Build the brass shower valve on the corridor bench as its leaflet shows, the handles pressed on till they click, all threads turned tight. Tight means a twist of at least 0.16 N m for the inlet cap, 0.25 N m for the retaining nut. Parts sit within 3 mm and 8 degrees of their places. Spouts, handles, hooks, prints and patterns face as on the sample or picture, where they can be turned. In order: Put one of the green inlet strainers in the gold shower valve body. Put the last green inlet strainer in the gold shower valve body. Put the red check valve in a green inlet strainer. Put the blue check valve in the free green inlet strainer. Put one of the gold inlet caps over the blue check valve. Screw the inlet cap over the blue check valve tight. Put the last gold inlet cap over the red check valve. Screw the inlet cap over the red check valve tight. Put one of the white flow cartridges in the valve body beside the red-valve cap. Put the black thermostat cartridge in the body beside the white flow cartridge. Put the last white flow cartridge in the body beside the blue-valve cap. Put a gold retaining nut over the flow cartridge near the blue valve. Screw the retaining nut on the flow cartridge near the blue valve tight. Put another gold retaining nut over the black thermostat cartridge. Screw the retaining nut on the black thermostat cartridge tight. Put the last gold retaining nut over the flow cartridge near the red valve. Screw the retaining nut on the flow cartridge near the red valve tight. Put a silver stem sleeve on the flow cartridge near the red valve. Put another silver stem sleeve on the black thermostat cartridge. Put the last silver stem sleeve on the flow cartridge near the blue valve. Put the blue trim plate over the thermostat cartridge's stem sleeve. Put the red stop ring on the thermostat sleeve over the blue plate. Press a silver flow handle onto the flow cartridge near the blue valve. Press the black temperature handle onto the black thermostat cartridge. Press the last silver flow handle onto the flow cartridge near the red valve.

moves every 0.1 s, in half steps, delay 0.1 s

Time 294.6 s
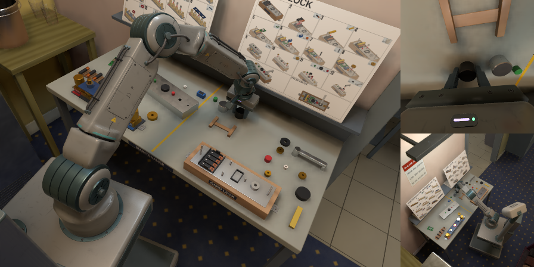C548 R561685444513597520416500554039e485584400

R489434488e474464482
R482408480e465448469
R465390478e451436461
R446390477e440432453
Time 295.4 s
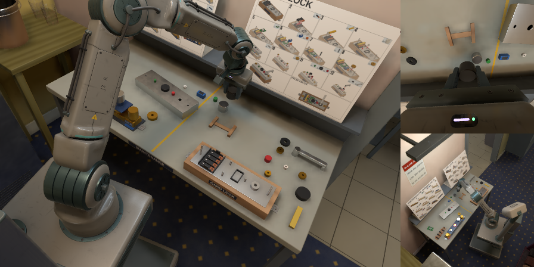C548 R544655438513597520416500554039e466564386

R365498503
R368500504
R368502504
R368500504e441478450
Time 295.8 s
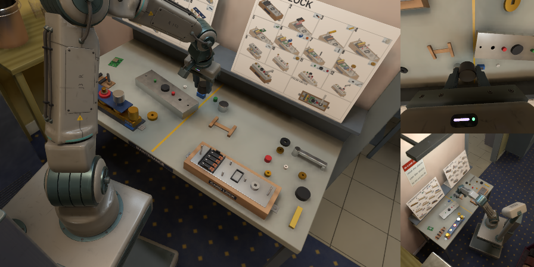C548 R517653439513597520416500554039e451555376

R367500503
R368500504
R368500504
R368500504
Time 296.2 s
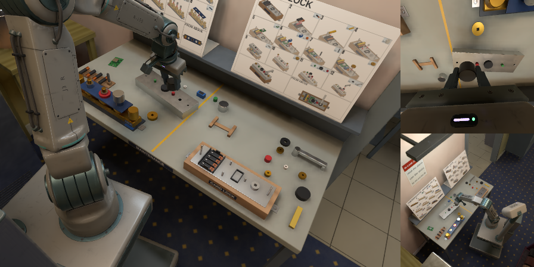C548 R490653439513597520416501554039e440551365

R367500503
R368500504e460498469
R368500504e457502476
R368502504e455504481
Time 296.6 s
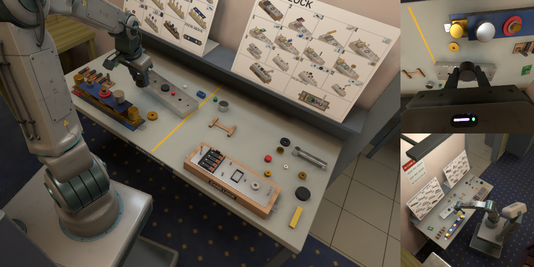C548 R463653440513597520416501554039e432550357

R374510503e453508489
R386522504e449514498
R420534503e455516509
R457540501
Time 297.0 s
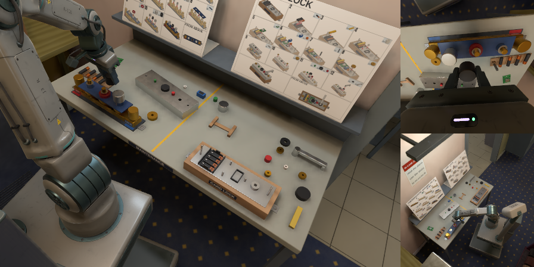C548 R437655441514597520416501554039e422551355

R487528501
R497512499
hold
hold
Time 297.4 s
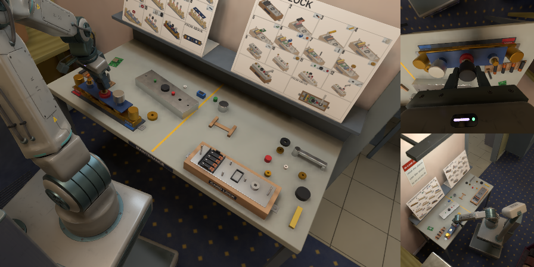C548 R431661441513597520416501554039e418554357

hold
R501506502
R501510502
R500514500
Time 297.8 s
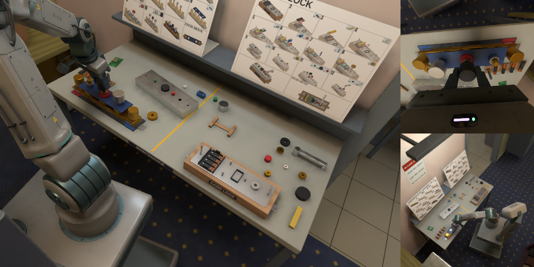C548 R431662441513597520416500554039e418554357

R500514500
R500516500
R500516500
R501516497
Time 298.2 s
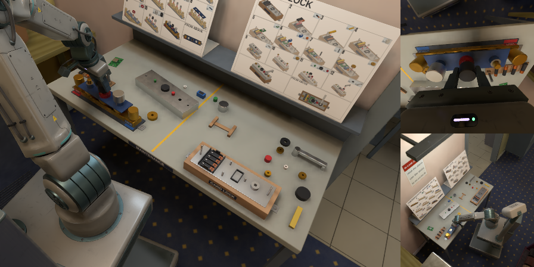C548 R431665441513597520416500554039e417555359

R502516499
R500522500
R500526500
R500526500
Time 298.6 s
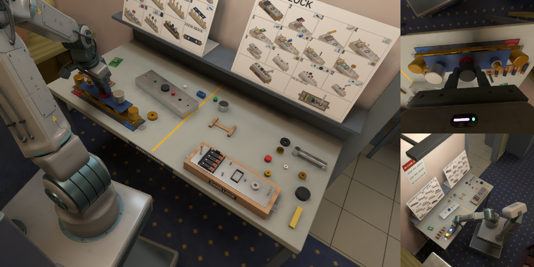C548 R431665441513597521416500554039e416555360

hold
hold
hold
R500512500498500501500
R500500500500500500500
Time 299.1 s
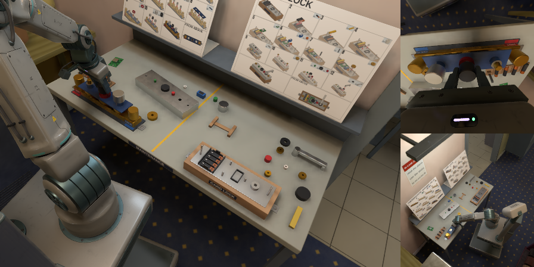C548 R431666441513597521416500554039e416555360

R500496500
hold
R500494500
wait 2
R500496500
R500500500500500500517
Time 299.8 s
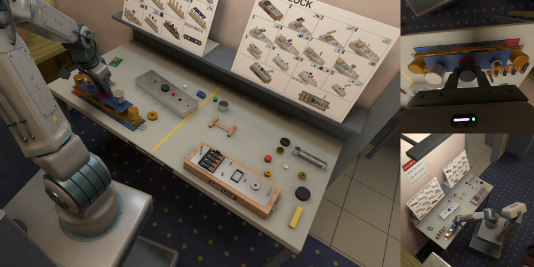C548 R431666441513597521416500554039e417555359

hold
hold
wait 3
R500486500
R502468499
